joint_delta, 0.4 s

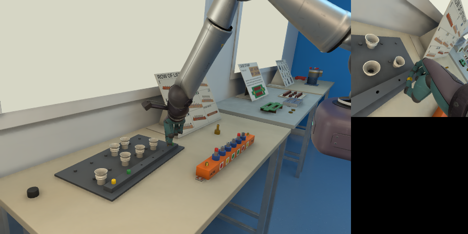R joints -21 62 -14 92 115 -23 -54, 605 7 47, 0 0 -100, 65 -76 0, 2, tips 18 34 106, 19 57 108, 6 44 65, -10 41 58, -22 41 52. Torso joints 844. Base. Camera 129 728 418, 51 -81 -29, -84 -55 6

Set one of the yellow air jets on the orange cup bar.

R363540221638401771675499t500503499i501496498m500500500r500500500l500500500
